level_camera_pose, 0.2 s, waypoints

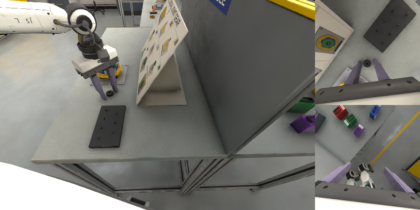R 391 157 63, 0 100 0, 57 0 -82, 128. L -193 374 385, 1 100 0, -65 1 -76, 46. Base. Head 15 49. Camera 387, 0 76 65, 100 0 0
R598539266500600500557500418128 L452593346501600500435501424046 B500500500 E500500

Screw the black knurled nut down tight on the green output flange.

R598539266500600500558500418128 L452593346500600500435499424009 B499500500 E500499
